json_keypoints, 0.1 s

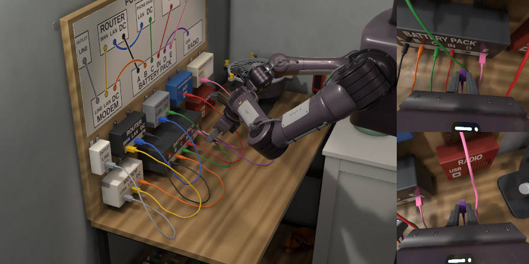R 653 -168 95, 57 -4 -82, -6 -100 0, 16. L 632 3 77, 56 12 -82, 21 -98 0, 16. Base. Camera -270 1429 1085, 48 -72 -50, -83 -55 -1
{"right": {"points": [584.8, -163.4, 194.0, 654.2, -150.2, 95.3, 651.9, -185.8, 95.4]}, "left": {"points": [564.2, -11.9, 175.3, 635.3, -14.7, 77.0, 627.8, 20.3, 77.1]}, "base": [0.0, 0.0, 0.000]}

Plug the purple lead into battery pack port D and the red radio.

{"right": {"points": [620.7, -170.9, 175.8, 688.8, -157.5, 77.5, 689.7, -177.4, 77.4]}, "left": {"points": [577.9, -11.9, 167.4, 647.3, -9.6, 69.0, 643.6, 10.1, 68.9]}}
